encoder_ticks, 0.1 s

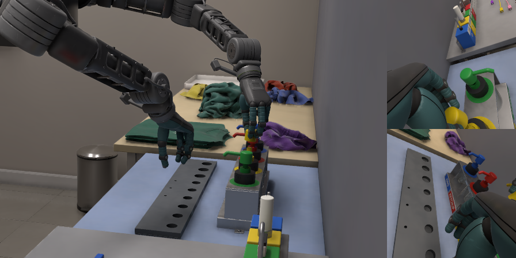R joints 75 58 -110 118 56 -29 14, 417 -129 142, 0 0 -100, 50 86 0, 41, tips 15 19 124, 24 74 125, 6 75 125, -10 40 66. L joints 81 20 -101 76 87 -38 -4, 598 -34 208, 0 1 -100, -49 87 0, 22, tips 15 -28 124, 23 -64 125, 6 -65 125, -10 -43 56. Torso joints 461. Base. Camera 712 -1510 559, -17 96 -23, 98 19 4
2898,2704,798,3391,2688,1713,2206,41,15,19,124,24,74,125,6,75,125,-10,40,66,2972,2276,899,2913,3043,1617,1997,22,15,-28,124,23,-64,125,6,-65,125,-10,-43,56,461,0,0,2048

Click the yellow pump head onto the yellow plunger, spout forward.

2898,2704,798,3391,2688,1713,2206,41,15,19,124,24,75,125,6,75,125,-10,40,65,2970,2273,902,2906,3047,1616,1990,7,16,-44,120,22,-57,123,6,-57,122,-10,-42,56,461,0,0,2048
